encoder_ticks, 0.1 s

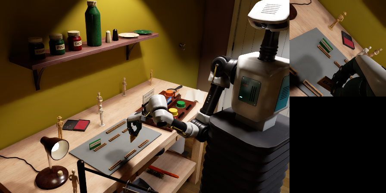R joints 15 1 112 -39 -106 45, 415 -340 1015, -3 -9 -100, 42 -90 7, 0, tips 15 40 125, 24 54 126, 6 54 125, -10 42 56, -22 42 51. Torso joints 433. Base. Camera 983 511 1684, -54 -73 -42, -81 58 2
2222,2056,3318,1601,845,2565,0,15,40,125,24,54,126,6,54,125,-10,42,56,-22,42,51,433,0,0,2048

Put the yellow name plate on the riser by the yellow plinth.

2224,2057,3320,1602,843,2557,0,16,52,121,22,48,123,6,48,123,-11,42,57,-22,42,51,433,0,0,2048
